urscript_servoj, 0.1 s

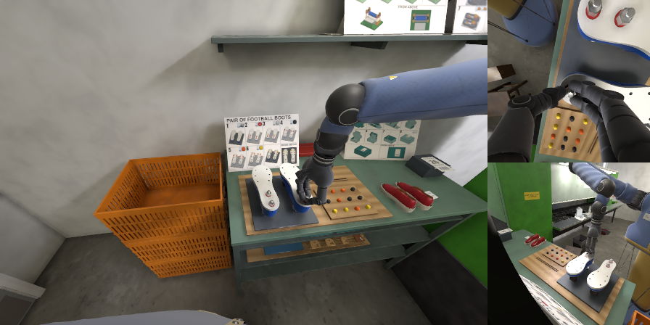R joints 116 27 -110 126 -70 14 148, 584 -51 149, 0 0 -100, 77 64 0, 4, tips 0 -16 176, 15 9 177, -15 13 178. Torso joints 662. Base. Camera 136 28 639, 72 29 -64, 37 -93 0
servoj([2.0314, 0.4729, -1.9178, 2.2067, -1.2260, 0.2511, 2.5860])
rq_move(248)
set_thumb([0.000, -0.016, 0.176])
set_index([0.015, 0.009, 0.177])
set_middle([-0.015, 0.013, 0.178])
set_torso([0.662])
set_base([0.000, 0.000, 0.0000])

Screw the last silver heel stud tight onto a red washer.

servoj([2.0336, 0.4753, -1.9170, 2.2053, -1.2276, 0.2539, 2.5798])
rq_move(255)
set_thumb([0.000, -0.014, 0.175])
set_index([0.015, 0.008, 0.176])
set_middle([-0.015, 0.011, 0.177])
set_base([0.000, 0.000, -0.0001])
